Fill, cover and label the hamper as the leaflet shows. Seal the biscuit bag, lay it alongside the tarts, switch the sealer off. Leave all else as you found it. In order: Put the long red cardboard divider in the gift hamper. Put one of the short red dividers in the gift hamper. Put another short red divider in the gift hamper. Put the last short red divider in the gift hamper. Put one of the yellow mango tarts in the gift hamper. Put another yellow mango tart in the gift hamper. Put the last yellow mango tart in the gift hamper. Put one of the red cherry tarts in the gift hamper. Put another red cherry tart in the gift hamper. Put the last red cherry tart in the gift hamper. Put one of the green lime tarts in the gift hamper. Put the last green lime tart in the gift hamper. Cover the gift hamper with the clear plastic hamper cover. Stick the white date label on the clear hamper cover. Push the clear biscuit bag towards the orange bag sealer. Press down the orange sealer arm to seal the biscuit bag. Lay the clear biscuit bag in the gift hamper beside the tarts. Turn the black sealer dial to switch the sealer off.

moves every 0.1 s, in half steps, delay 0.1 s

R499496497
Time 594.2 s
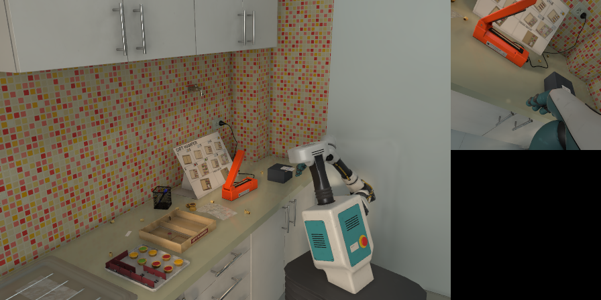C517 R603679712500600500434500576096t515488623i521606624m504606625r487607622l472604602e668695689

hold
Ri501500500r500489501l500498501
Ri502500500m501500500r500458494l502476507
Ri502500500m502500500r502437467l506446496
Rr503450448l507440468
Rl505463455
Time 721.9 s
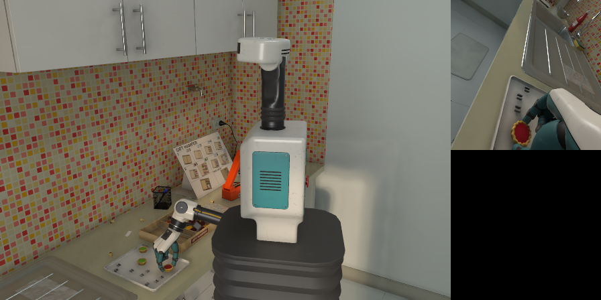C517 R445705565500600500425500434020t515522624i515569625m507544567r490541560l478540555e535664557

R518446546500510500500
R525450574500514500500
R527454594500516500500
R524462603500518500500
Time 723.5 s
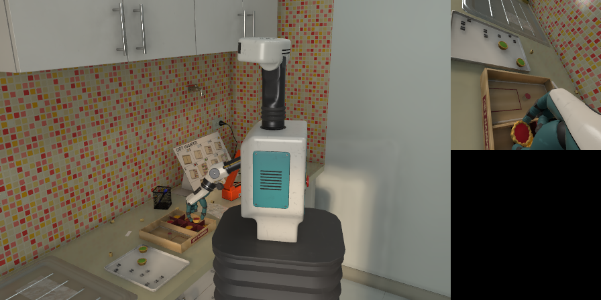C517 R468695634500600500404500470020t515522624i515569625m507544567r490541560l478540555e558608623

hold
hold
hold
R499510496501502498500
R500522494
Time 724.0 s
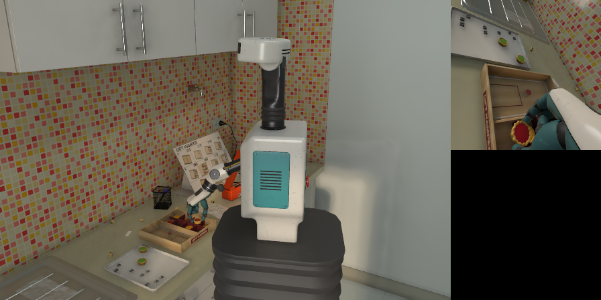C517 R469696635500600500404500471020t515522624i515569625m507544567r490541560l478540555e559611622

R500530494
R499530496
R499530497
R499526497
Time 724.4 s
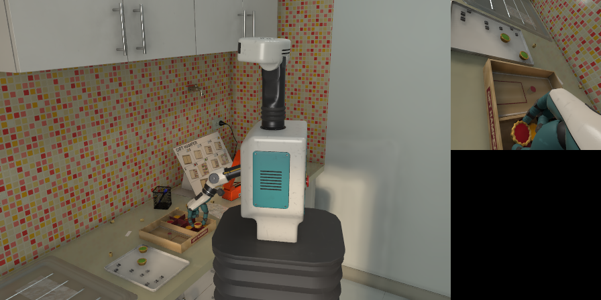C517 R469702634501600500404501472020t515522624i515569625m507544567r490541560l478540555e559622617

R499516497t501505499
hold
hold
hold
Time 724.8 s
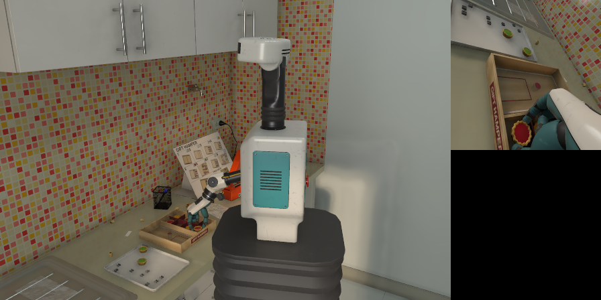C517 R469705634501600500404501472020t515522624i515569625m507544567r490541560l478540555e559625615

Rt500503500i500498500
Rt499500500i500499500
Rt500498500i500502500
Rt500497500i500503500
Ri500502500
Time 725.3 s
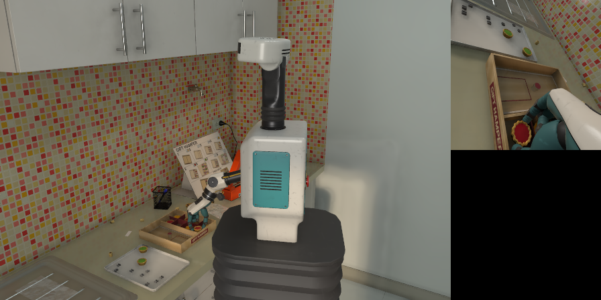C517 R468705634501600500404501472021t515521624i515571625m507544567r490541560l478540555e559625615

hold
Rt500497500
hold
R501496498t499496500
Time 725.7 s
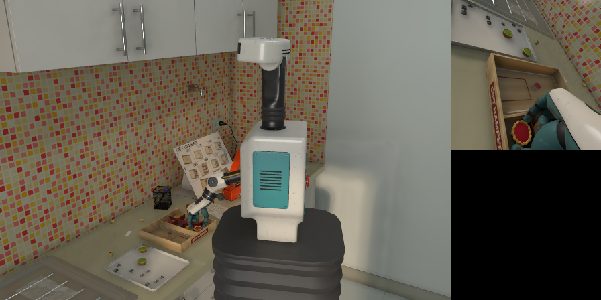C517 R468705634501600500404501472022t516521624i515572625m507544567r490541560l478540555e559625615

R501494498
R501492498t499496500
R501490498t499496500
R499490497
